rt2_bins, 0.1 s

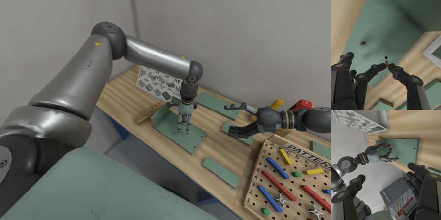R 496 -87 229, -2 86 -50, -23 -49 -84, 97, tips 0 -58 145, 23 57 147, 0 57 147, -23 57 147. L 527 113 75, 0 0 -100, 95 32 0, 3, tips 0 14 144, 23 -78 145, 0 -7 146, -23 -78 144. Base. Camera 125 32 636, 57 28 -77, 43 -90 0

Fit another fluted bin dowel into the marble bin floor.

0 128 128 128 128 128 128 57 128 128 128 128 128 128 128 128 128 128 128 128 128 128 126 128 128 128 255 128 128 128 128 128 128 128 128 128 128 128 128 128 128 128
